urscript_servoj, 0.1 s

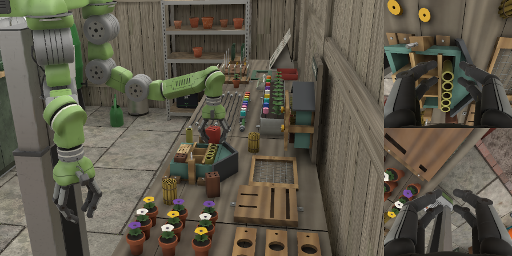R joints 61 -13 88 37 122 147 -165, 293 -573 208, 1 1 -100, -71 -70 -1, 20, tips 19 -18 147, 18 18 147, -18 18 146, -18 -18 147. L joints -2 -7 61 52 132 133 -45, 524 180 110, 1 -2 -100, 100 2 1, 42, tips 18 29 147, 18 -29 147, -18 -29 146, -18 29 146. Torso joints 816. Base. Camera 753 -1432 771, -18 92 -35, 98 18 -3
servoj([1.0643, -0.2267, 1.5348, 0.6479, 2.1208, 2.5596, -2.8740]) # right
rq_move(215) # right
set_thumb([0.019, -0.018, 0.147]) # right
set_index([0.018, 0.018, 0.147]) # right
set_middle([-0.018, 0.018, 0.146]) # right
set_ring([-0.018, -0.018, 0.147]) # right
servoj([-0.0271, -0.1225, 1.0626, 0.9016, 2.3104, 2.3126, -0.7935]) # left
rq_move(170) # left
set_thumb([0.018, 0.029, 0.147]) # left
set_index([0.018, -0.029, 0.147]) # left
set_middle([-0.018, -0.029, 0.146]) # left
set_ring([-0.018, 0.029, 0.146]) # left
set_torso([0.816])
set_base([0.000, 0.000, 0.0000])

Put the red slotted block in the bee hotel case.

servoj([1.0644, -0.2279, 1.5360, 0.6484, 2.1206, 2.5600, -2.8744]) # right
rq_move(214) # right
set_middle([-0.018, 0.018, 0.147]) # right
servoj([0.0132, -0.1455, 1.1612, 0.8984, 2.2110, 2.4488, -0.7493]) # left
set_ring([-0.018, 0.030, 0.147]) # left
